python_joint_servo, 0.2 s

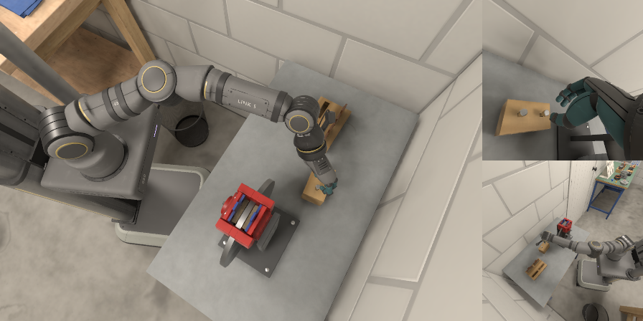R joints -33 76 -74 51 42 59 49, 672 -18 134, 1 0 -100, 56 -83 0, 22, tips 13 22 104, 20 57 105, 6 57 105. Torso joints 515. Base. Camera 554 -234 846, -12 33 -94, 99 12 -9
arm.servo_j([-0.579, 1.332, -1.285, 0.890, 0.737, 1.033, 0.855])
arm.gripper.move(0.022)
arm.move_thumb(0.013, 0.022, 0.104)
arm.move_index(0.020, 0.057, 0.105)
arm.move_middle(0.006, 0.057, 0.105)
torso.move(0.515)
base.move(0.000, 0.000, 0.000)

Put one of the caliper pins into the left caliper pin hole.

arm.servo_j([-0.574, 1.347, -1.270, 0.889, 0.742, 1.013, 0.852])
arm.gripper.move(0.023)
arm.move_thumb(0.013, 0.021, 0.104)
